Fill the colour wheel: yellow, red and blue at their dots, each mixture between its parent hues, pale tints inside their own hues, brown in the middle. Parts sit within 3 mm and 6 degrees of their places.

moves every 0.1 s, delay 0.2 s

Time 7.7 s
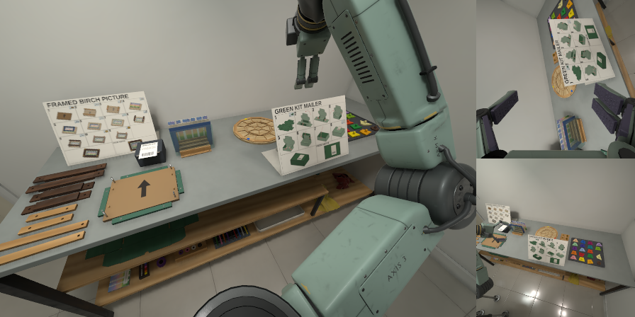C540 R546523378522565573505574433120e577551295

R534556455476501503500e517500452
R530553453477501505500e513499454
R525548452478501506500e510500456
R521542452480502508500e507500458
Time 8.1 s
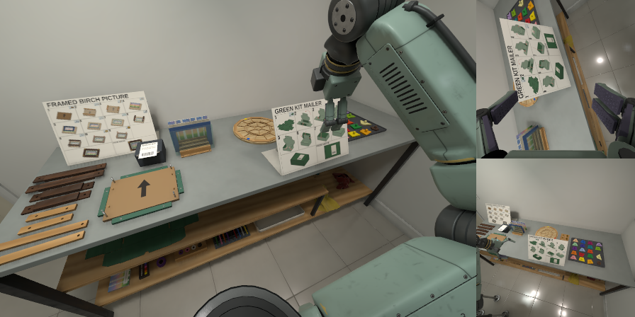C540 R562548361523586546505546411120e587551274

R516535455483502508500e504499463
R513531458485502509500e502500467
R509526463487502508500e501500472
R506520468489501508500e500500476
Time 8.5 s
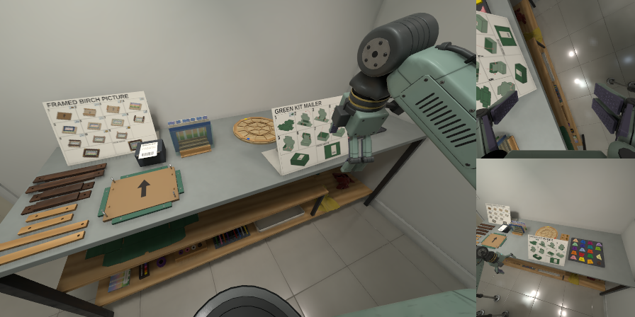C540 R571566341514597520499520402120e590552256

R504515474491501506500e499499481
R503512479493501505500e499500485
R502508486496501504500e499500490
R501503493498501502500
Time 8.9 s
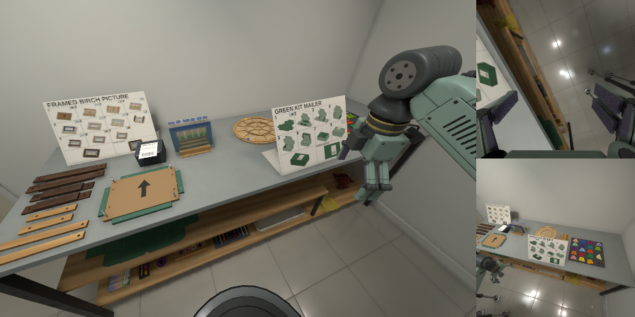C540 R574576327503600504496504400120e590552245

hold
R500500500
hold
hold
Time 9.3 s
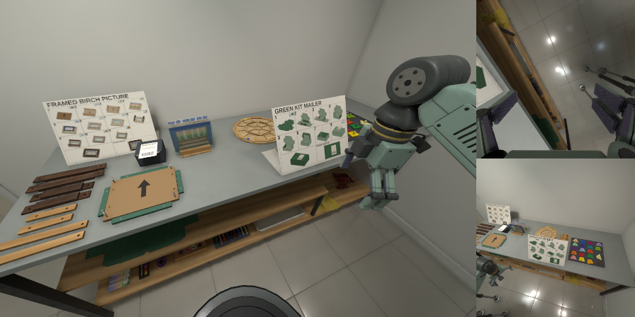C540 R574578323500600500495500400120e590552242

hold
B502498500
B506495501
B510491502
B514488503
B517485503
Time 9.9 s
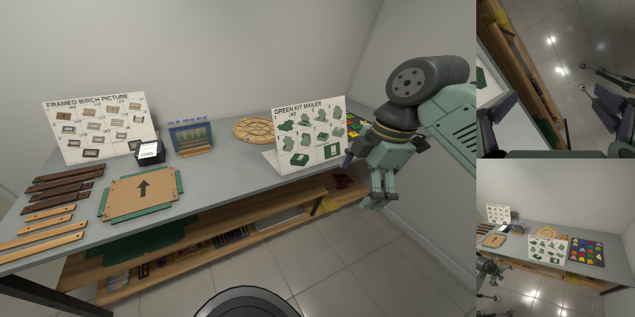C540 R574578323500600500495500400120e591552242

B520482504
B524478505
B527475506
B531473506
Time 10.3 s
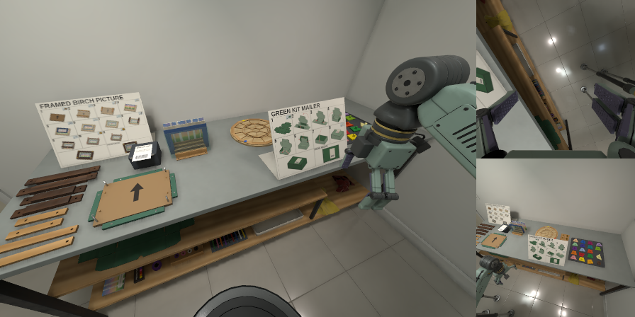C540 R574578323500600500495500400120e590552242

B534470506
B536468507
B538465508
B541464508
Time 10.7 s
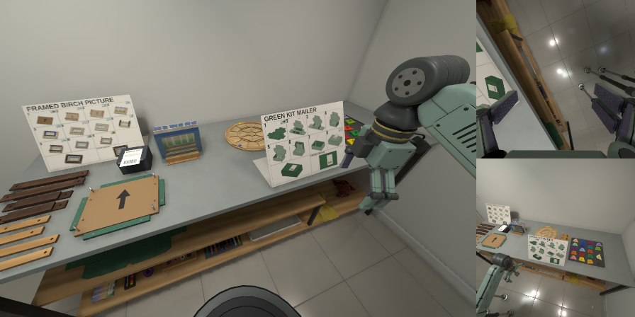C540 R574578323500600500495500400120e590552242

B543462508
B546459509
B548457509
B549457509
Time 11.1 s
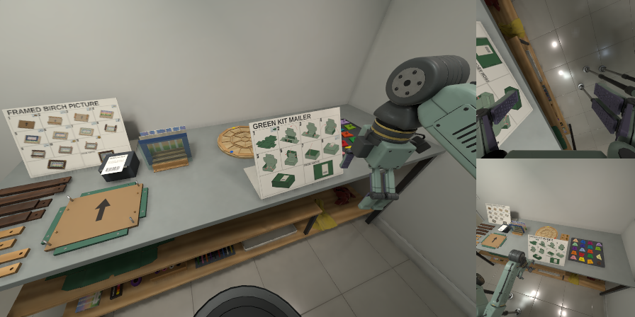C540 R574577323500600500495500400120e590552242

B550457510
B550456510
B552454510
B552454510
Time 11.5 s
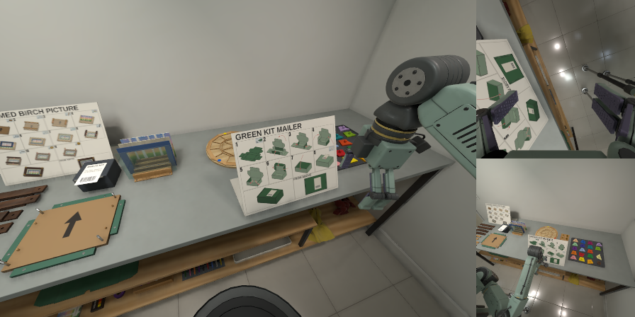C540 R574578323500600500495500400120e590552242

B552453510
B551454510
B551455510
B552455510
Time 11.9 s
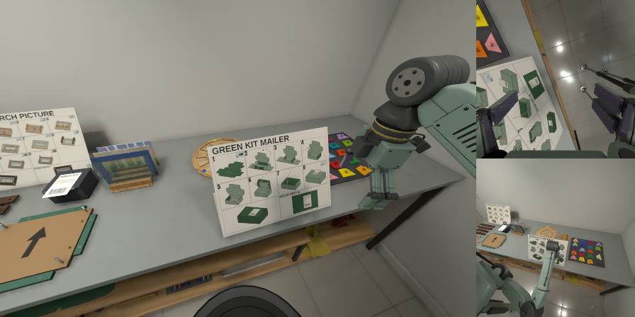C540 R574578323500600500495500400120e590552242

B552455510
B549457510
B546458509
B546459509
